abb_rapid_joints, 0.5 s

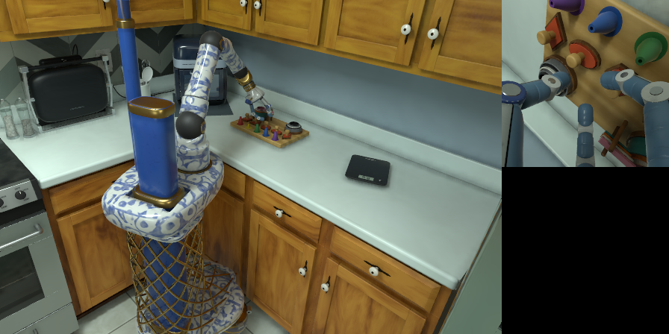R joints -7 33 -6 95 -40 56 -34, 570 -120 112, 8 -58 -81, 50 73 -47, 37, tips 0 -26 147, 23 13 147, -23 13 147. Torso joints 579. Base. Camera -1049 -700 795, 81 32 -50, 40 -92 4
MoveAbsJ [-7.1,33.1,-5.7,95.2,-40.3,55.6,-34.3], vmax, fine, tool0;
g_MoveTo 36.8;
Set_thumb [0.0,-26.3,146.5];
Set_index [22.9,13.0,146.5];
Set_middle [-22.9,13.4,146.8];
Set_torso [579.1];
Set_base [0.0,0.0,0.0];

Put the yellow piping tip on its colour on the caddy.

MoveAbsJ [-8.0,35.8,-7.1,87.8,-34.4,54.2,-19.3], vmax, fine, tool0;
g_MoveTo 37.1;
Set_thumb [0.0,-26.1,146.7];
Set_index [23.3,13.2,146.7];
Set_middle [-23.0,13.6,147.0];
